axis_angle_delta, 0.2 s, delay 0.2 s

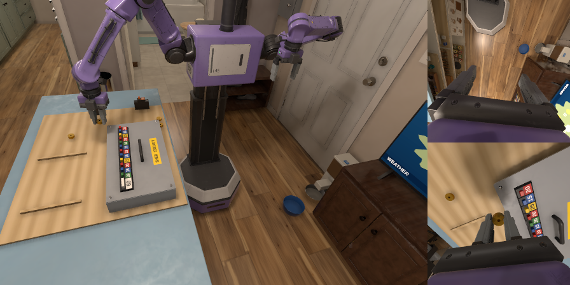R 255 -594 966, 0 0 -100, 23 97 0, 25. L 301 197 1135, 0 0 -100, 0 100 0, 94. Base. Camera 1115 -430 1562, -70 28 -66, 30 95 9

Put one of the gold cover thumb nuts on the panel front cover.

right position: -2.7 1.4 0.0; rotation: 0.00 0.01 1.00 51.6; gripper: 0.0
left position: -0.1 0.0 0.0
base: 0.0 0.0 0.0
